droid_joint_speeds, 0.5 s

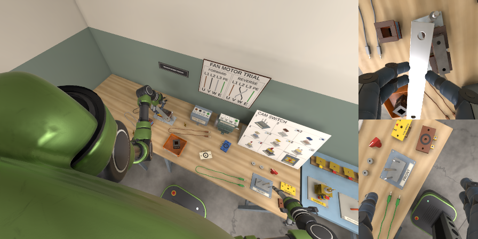R joints 52 -21 123 45 -86 91, 339 -401 197, 22 -14 -97, -80 -59 -10, 126, tips 0 -75 146, 12 74 147, -12 74 147. L joints 34 14 85 32 -76 127, 535 458 171, -2 -2 -100, 95 -32 -2, 22, tips 0 19 144, 12 -20 146, -12 -20 146. Torso joints 841. Camera 93 35 983, 46 26 -85, 50 -87 0

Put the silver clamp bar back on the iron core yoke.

[0.00, 0.00, 0.00, 0.00, 0.00, 0.00, 0.00, 0.000, 0.000, 0.000, 0.000, 0.000, 0.000, 0.000, 0.000, 0.000, -0.08, 0.17, -0.25, -0.30, 0.34, 0.59, 0.94, 0.000, 0.002, 0.002, 0.000, 0.000, 0.000, 0.000, 0.000, 0.000, 0.000]
